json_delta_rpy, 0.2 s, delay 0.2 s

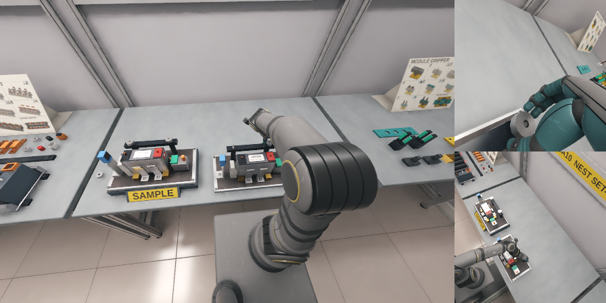R 436 -79 118, 1 1 -100, 47 -88 -1, 38, tips 12 14 105, 17 65 105, 3 64 105. Base. Head -6 53. Camera 13 152 633, 60 -6 -80, -10 -100 0

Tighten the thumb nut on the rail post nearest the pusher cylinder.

{"arm": {"position": {"x": -0.3, "y": 0.7, "z": 1.1}, "rotation": {"roll": -0.2, "pitch": -0.3, "yaw": 22.2}, "grip": 0.47}}
